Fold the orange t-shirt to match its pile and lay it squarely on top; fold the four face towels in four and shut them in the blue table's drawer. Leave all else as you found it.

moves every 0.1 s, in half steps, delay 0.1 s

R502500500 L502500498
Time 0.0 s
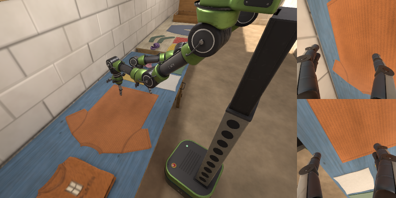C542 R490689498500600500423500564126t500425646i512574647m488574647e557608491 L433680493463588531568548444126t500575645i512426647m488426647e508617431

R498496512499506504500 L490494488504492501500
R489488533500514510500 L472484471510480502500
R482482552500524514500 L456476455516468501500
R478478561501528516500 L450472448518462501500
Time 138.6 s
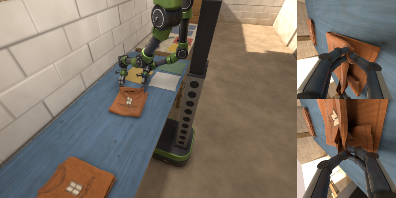C542 R487709525481566428517575564000t500497645i512510646m488509646e573641564 L437709538481566427517575564000t500513644i512498647m488499646e493625506

hold
R504506501
R502502498500500500500 L502502498
hold
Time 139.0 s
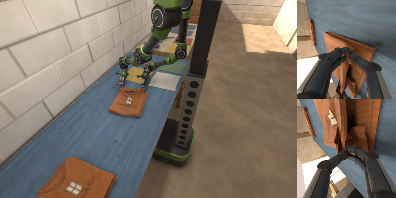C542 R487711526481566427517575564000t500497645i512510646m488509646e572642564 L437711539481565427516576563000t500513644i512498647m488499646e491623508

Lt500486494i500512494
R502504502t500507495i500494497m500494497 L502504502504500499500t500492496i500505496m500503497
R502506502504500499500t500492499i500504499m500504499 L502504502506500499500t500502499i500491499m500490500
R503508505506500499500t500482500i500511500m500512500 L504506503506500499500t500510501i500482500m500481501
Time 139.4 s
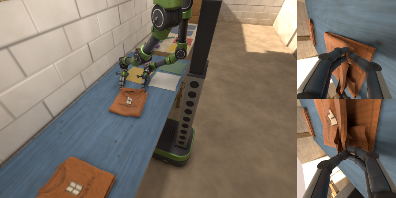C542 R487711527481566427517575564000t500496645i512510646m488509646e572642564 L437712539481566427517575564000t500512644i512497646m488497645e492623507

R504506503509500497500t500480501i500513501m500513501 L504506503506500499500t500511502i500481501m500480502
R503506505t500486501 L503506505506500499500m500487501
R503508505507500497500t500494500i500504500 L501506504509500497500i500494500
R501508504506500499500t500499500i500501500m500501500 L501508504t500501500i500499500
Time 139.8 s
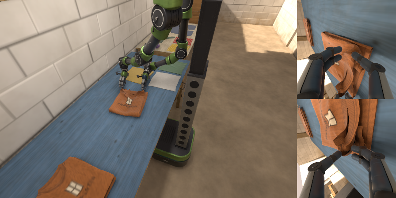C542 R487712528482569430518572567028t500477645i512522647m488521647e573642564 L437712540481569430517572567027t500523646i512478647m488479647e492624506

R501508504510500498500 L503508505509500497500
R505512507519500497500 L505512509517500497500
R506514511527500494500 L504514513527500494500
R508518515532500491500 L506518513534500491500
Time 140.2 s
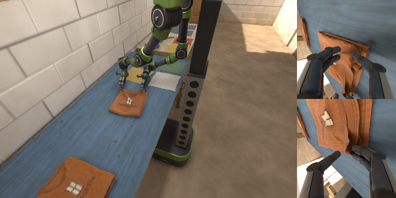C542 R488714529483575436519567572028t500477645i512522646m488522647e574641564 L438714542483574435519567572028t500523646i512478647m488478647e493626503

R505516517534500491500 L506516515536500491500
R505518517536500491500 L506518515536500491500
R505518517536500491500 L505518517534500491500
R505514519531500493500 L507514519530500492500
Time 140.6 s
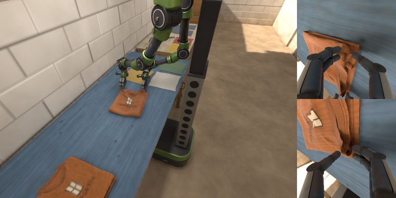C542 R489717532488587452522550584028t500477645i512522646m488522647e577641564 L438717545487587452522549584028t500523646i512478647m488478647e496630496

R506508523525500494500 L506508523525500494500
R508504526521500495500 L508504526521500495500
R510504528519500495500 L508504528519500495500
R510504528519500495500 L510504528519500495500
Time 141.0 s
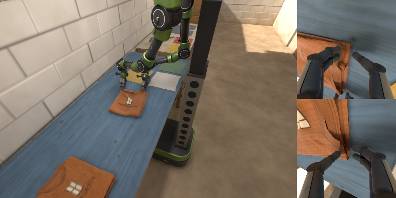C542 R490719537491594466524535591028t500477645i512522646m488522647e579641564 L440719549491593466524536590028t500523646i512478647m488478647e497632494

R510504528519500495500 L508504528519500495500
R508502528519500495500 L508504528519500495500
R508504528519500495500 L508504528519500495500
R508504528519500495500 L508504528519500495500
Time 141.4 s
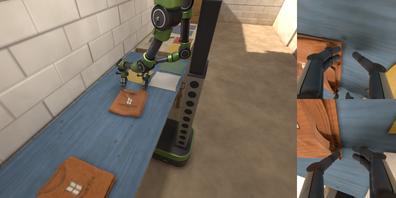C542 R491719542494597477525524594028t500477645i512522646m488522647e580641564 L441719555494597476525525594028t500523646i512478647m488478647e496632493

R508504528519500495500 L510504526519500495500
R508504528519500495500 L510504526519500495500
R508500526517500497500 L508502526519500495500
R507486519512500498500 L505486519
